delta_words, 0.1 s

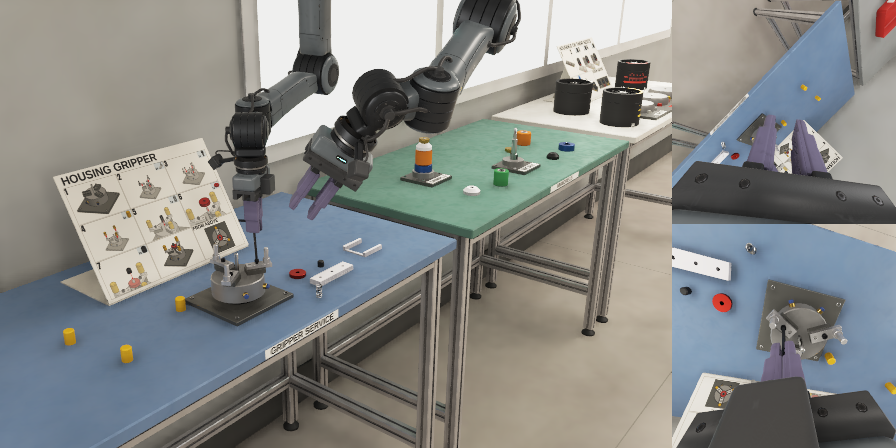R -181 558 1438, -1 100 1, -27 0 -96, 4. L -53 381 1072, -55 82 15, -83 -55 -4, 22. Base. Camera 727, 0 36 93, 100 1 0

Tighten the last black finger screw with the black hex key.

R right 1 down 1 cw 27 close 1 L right 0 B500500500
